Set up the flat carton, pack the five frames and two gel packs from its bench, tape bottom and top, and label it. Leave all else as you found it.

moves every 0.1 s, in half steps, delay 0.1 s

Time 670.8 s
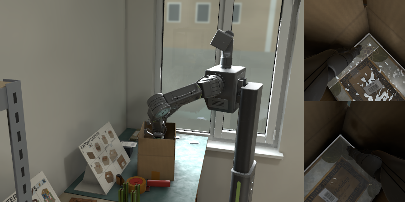C515 R515693684494576436507564576031t558574573i527611591m504624592r482616588l461597576e570618740 L512694655506577564507436576031t558426573i528388589m505377592r482385588l461403576e513596589

Ri500502498 Li499499499
Ri500503497 Li499498498m499498498
Ri500503498 Li499499499
Li500496496
L504498500i500497497
hold
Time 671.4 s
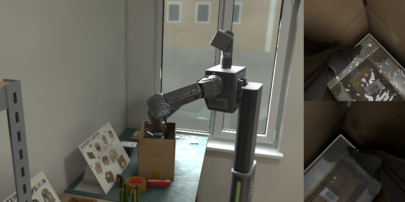C515 R515693684494576436507565576033t558574573i527615587m504624592r482616588l461597576e570618740 L512694655506576564507436576032t558426573i527387589m505376591r482384588l461403576e513596589

R502492502i500500499m500500499r500501499l499501500 L504492500t499500500i501495495m500501501r500499498l500501501
R502478502 L504478500t499499500i501496496m500502502r500500499l500502502
R502456500i500501499 L502456500t498499500i501497497m500503503r500501501
R504432498e480448522 L502432504t500501500i500501500m500499499r500500501l499499499
R504408494e468418524 L504408506r500499500
R504384492e462390526 L504386510i500501500m500498498
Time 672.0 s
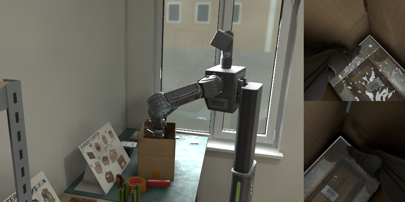C515 R515686684494576436507564576034t558574573i528616586m504623591r482616587l460598576e568612743 L512687655506577564506436576032t556426573i528384587m505378592r482383588l460403577e514592586

R504366492e464372524 L504366510l500499499
R504352496e470358522 L504352508t501500500r500499499
R504344498e478356516 L504344504
R506340500 L506340502
R506346504e498360508 L504344508e518468474
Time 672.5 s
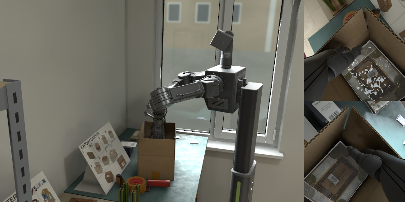C515 R514660682493576436507564576034t558574573i527616586m504624591r482616587l460598576e563586747 L512660656506577564506436576034t558427573i528385586m505376591r481382586l460402576e518582578

R506358512e508368508 L504352518502502500500e510452486
R504390534498500498500e518398520 L500378544504504500500e486444524
R504436564496500498500e528448542 L494414582508504498500e462440564
R504476590496500496500e536482556 L490446616510506498500e444448602
R506500604 L489470638508506498500e441446626
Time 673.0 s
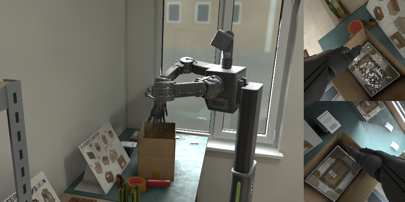C515 R515638688494576435508565576034t558574573i527616586m504624591r482616587l460598576e566569753 L512636663507575566507434575034t558427573i528385586m505376591r481382586l460402576e515572583

R508508610498498496500e540498558 L489484646e445456642
R510510608500498496500e538488550 L491492646502504498500e455464650
R512510610502498496500e538488546 L491500646498504498500
R510510614504500496500 L493508646496504500500
R508510612 L495514636496504500500
